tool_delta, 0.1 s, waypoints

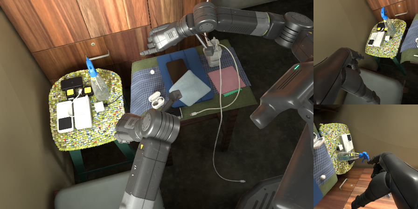R -73 905 745, -40 78 48, -83 -9 -55, 72, tips 15 -12 123, 15 106 124, 6 44 75, -10 40 66, -21 39 60. L -128 870 389, 0 100 0, 86 0 -52, 72, tips 15 12 123, 15 -106 124, 6 -44 74, -10 -40 66, -21 -39 59. Camera 1633, -7 87 49, 100 8 0

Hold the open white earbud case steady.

R538472492516558529499t500500500i500500500m500499500r500500500l500500500 L500500500500500500499t500500500i500500500m500500500r500501500l500500500
